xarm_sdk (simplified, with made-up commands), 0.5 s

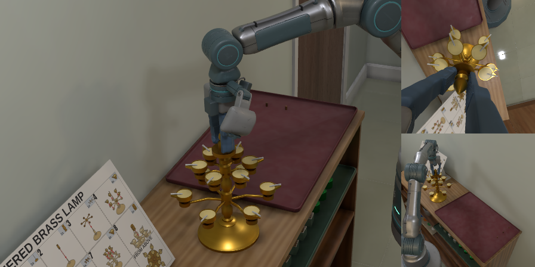R 628 256 1123, 0 0 -100, -55 84 0, 25. Base. Camera 515 1593 1961, 11 -85 -51, -99 -9 -6
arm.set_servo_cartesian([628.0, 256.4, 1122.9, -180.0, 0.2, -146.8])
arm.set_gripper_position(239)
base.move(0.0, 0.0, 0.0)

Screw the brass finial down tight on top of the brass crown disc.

arm.set_servo_cartesian([630.0, 257.0, 1122.2, -180.3, 0.2, -154.9])
arm.set_gripper_position(0)
base.move(0.1, 0.2, 0.0)
